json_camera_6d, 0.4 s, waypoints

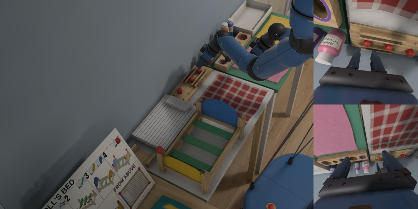R 440 -219 1795, -34 43 84, -54 64 -55, 94. L 224 -209 1889, -34 42 84, -55 64 -54, 32. Base. Camera 1312, -9 -69 -72
{"right": {"position": [0.440, -0.219, 1.795], "rotation": [0.767, 0.641, -0.013, -0.542, 0.639, -0.545], "gripper": 0.094}, "left": {"position": [0.224, -0.209, 1.889], "rotation": [0.765, 0.644, -0.017, -0.549, 0.637, -0.541], "gripper": 0.032}, "base": [0.000, 0.000, 0.000]}

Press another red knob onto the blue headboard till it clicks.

{"right": {"position": [0.440, -0.219, 1.795], "rotation": [0.767, 0.641, -0.022, -0.548, 0.638, -0.540], "gripper": 0.094}, "left": {"position": [0.219, -0.189, 1.915], "rotation": [0.768, 0.641, -0.023, -0.548, 0.637, -0.542], "gripper": 0.032}, "base": [-0.001, -0.001, 0.000]}
